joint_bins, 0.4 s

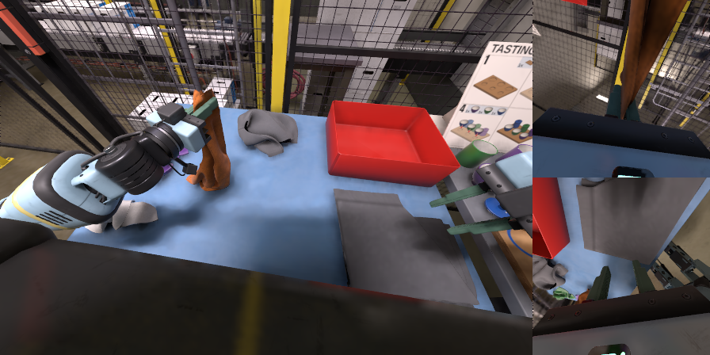R joints 110 83 -69 133 -72 82 -67, 361 -293 202, 7 34 -94, -87 -43 -22, 39. L joints 62 58 -44 138 -9 -47 -109, 534 190 270, 94 -35 4, 35 94 -1, 4. Torso joints 404. Base. Head 8 54. Camera 186 11 499, 57 9 -81, 15 -99 0

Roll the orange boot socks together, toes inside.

128 128 128 128 128 128 128 91 130 110 111 131 129 106 114 0 128 128 128 128 128 128
